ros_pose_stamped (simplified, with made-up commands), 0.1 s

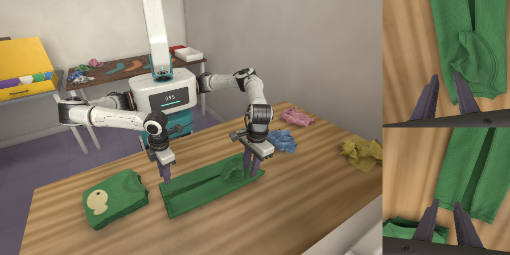R 475 -150 875, -2 -3 -100, 99 15 -3, 30. L 594 159 876, 0 0 -100, -100 -2 0, 30. Base. Camera 964 -215 1450, -76 29 -59, 40 91 -6
right_pose: {position: {x: 0.4754, y: -0.1496, z: 0.8747}, orientation: {x: -0.653, y: -0.757, z: 0.018, w: 0.000}}
right_gripper: {position: 0.0301}
left_pose: {position: {x: 0.5936, y: 0.1590, z: 0.8761}, orientation: {x: 0.713, y: -0.702, z: -0.002, w: 0.001}}
left_gripper: {position: 0.0298}
base: {forward: 0.0000, left: 0.0000, turn_left: 0.000}

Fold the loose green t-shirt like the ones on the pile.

right_pose: {position: {x: 0.4729, y: -0.1355, z: 0.8767}, orientation: {x: -0.623, y: -0.782, z: 0.009, w: -0.022}}
left_pose: {position: {x: 0.5926, y: 0.1579, z: 0.8751}, orientation: {x: 0.712, y: -0.702, z: -0.002, w: 0.002}}
